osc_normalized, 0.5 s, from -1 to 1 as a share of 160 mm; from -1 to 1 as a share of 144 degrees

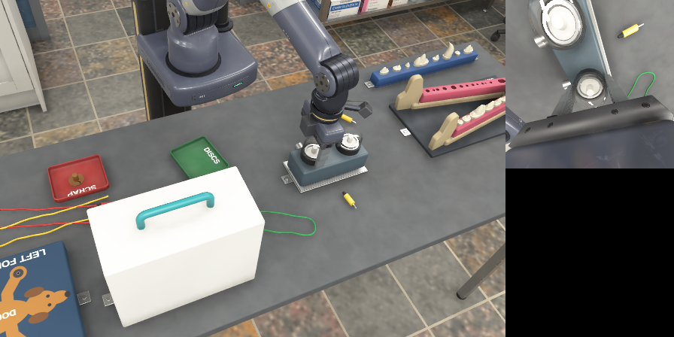R 581 47 942, 0 -1 -100, 98 -20 0, 57. Camera 1081 -496 1756, -50 38 -78, 52 85 8

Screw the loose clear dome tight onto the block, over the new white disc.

[-0.001, -0.004, -0.006, 0.003, 0.000, 0.112, -0.22]
